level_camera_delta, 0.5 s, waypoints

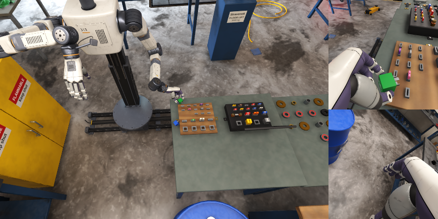R -379 638 499, 0 100 0, 7 0 -100, 96, tips 15 -12 123, 21 106 124, 4 106 125, -13 107 122, -28 104 102. L 70 1072 696, 40 78 -48, -83 9 -56, 13, tips 15 -27 124, 15 -64 125, 7 -45 63, -10 -43 56, -22 -42 51. Base. Camera 2019, -3 86 50, 100 4 0

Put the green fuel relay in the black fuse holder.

R501500500 L567458480540558525487t501484496i502515496m500500500r500500500l500500500 B500500500
